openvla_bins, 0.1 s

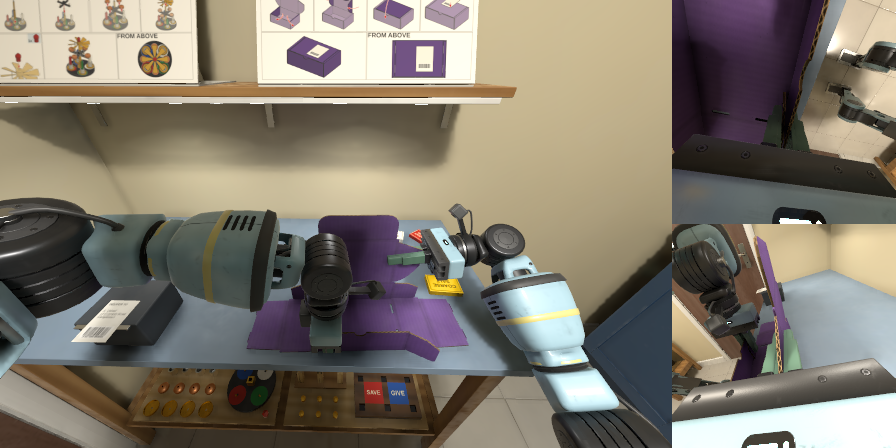R 119 71 479, -99 13 10, 1 -53 85, 3. L -15 230 441, 0 82 57, 0 57 -82, 8. Base. Camera 465, 0 -83 -56

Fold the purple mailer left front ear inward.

128 128 128 128 128 128 1 128 128 128 128 128 128 48 128 128 128
